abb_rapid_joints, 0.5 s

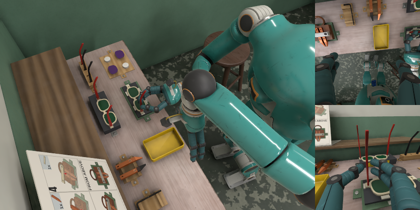R joints 43 27 -31 131 -32 -70 139, 566 -119 78, 99 1 -12, 1 -100 1, 13, tips 0 -16 145, 12 14 146, -12 14 147. L joints 144 62 -85 94 -62 98 -26, 493 116 243, 0 0 -100, 0 -100 0, 126, tips 0 75 145, 12 -74 147, -12 -74 147. Torso joints 360. Base. Camera 677 396 934, -16 -49 -86, -95 31 0
T_ROB_R: MoveAbsJ [43.4,26.5,-30.6,130.5,-32.3,-70.3,139.0], vmax, fine, tool0;
T_ROB_R: g_MoveTo 13.3;
T_ROB_R: Set_thumb [0.0,-16.2,144.8];
T_ROB_R: Set_index [11.5,14.1,146.4];
T_ROB_R: Set_middle [-11.5,14.3,146.8];
T_ROB_L: MoveAbsJ [143.7,61.8,-85.1,93.7,-61.6,97.7,-26.1], vmax, fine, tool0;
T_ROB_L: g_MoveTo 126.1;
T_ROB_L: Set_thumb [0.0,75.1,145.4];
T_ROB_L: Set_index [11.5,-74.0,146.6];
T_ROB_L: Set_middle [-11.5,-74.0,146.6];
Set_torso [360.0];
Set_base [0.0,0.0,0.0];

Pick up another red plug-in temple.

T_ROB_R: MoveAbsJ [41.4,27.4,-32.1,134.5,-33.6,-72.5,139.0], vmax, fine, tool0;
T_ROB_R: g_MoveTo 16.4;
T_ROB_R: Set_thumb [0.0,-17.0,145.5];
T_ROB_R: Set_index [11.5,16.2,146.4];
T_ROB_R: Set_middle [-11.5,16.2,146.8];
T_ROB_L: MoveAbsJ [143.7,61.8,-85.1,93.7,-61.6,97.8,-26.0], vmax, fine, tool0;
Set_base [0.2,0.1,0.0];
